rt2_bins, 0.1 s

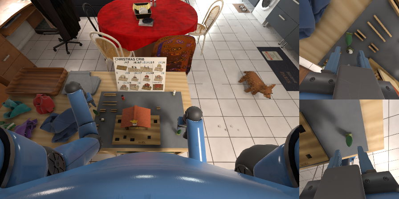R 326 -211 156, 1 0 -100, -12 -99 0, 43. L 475 412 157, 0 0 -100, 52 -86 0, 43. Base. Head 0 60. Camera 97 0 910, 50 0 -87, 0 -100 0

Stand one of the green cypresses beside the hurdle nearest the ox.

0 128 128 128 128 128 128 139 128 129 120 128 128 128 137 128 128 128 128 128
